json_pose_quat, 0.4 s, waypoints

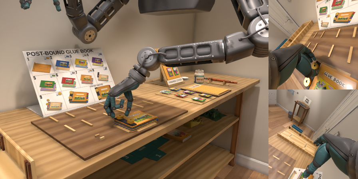R 506 -214 432, 0 0 -100, 100 0 0, 96, tips 15 -12 123, 21 106 124, 4 106 125, -13 107 122. L 380 50 58, -1 0 -100, -80 60 1, 34, tips 15 -22 124, 24 -71 126, 7 -72 125, -10 -40 66. Base. Camera 883 596 333, -71 -67 -24, -69 73 0
{"right": {"position": [0.506, -0.214, 0.432], "rotation": [0.000, -0.707, -0.707, 0.000], "gripper": 0.096, "thumb": [0.015, -0.012, 0.123], "index": [0.021, 0.106, 0.124], "middle": [0.004, 0.106, 0.125], "ring": [-0.013, 0.107, 0.122]}, "left": {"position": [0.380, 0.050, 0.058], "rotation": [0.003, 0.445, -0.896, -0.001], "gripper": 0.034, "thumb": [0.015, -0.022, 0.124], "index": [0.024, -0.071, 0.126], "middle": [0.007, -0.072, 0.125], "ring": [-0.010, -0.040, 0.066]}, "base": [0.000, 0.000, 0.000]}

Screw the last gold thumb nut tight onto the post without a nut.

{"left": {"position": [0.380, 0.050, 0.056], "rotation": [-0.001, 0.813, -0.582, -0.004], "thumb": [0.015, -0.023, 0.124]}}
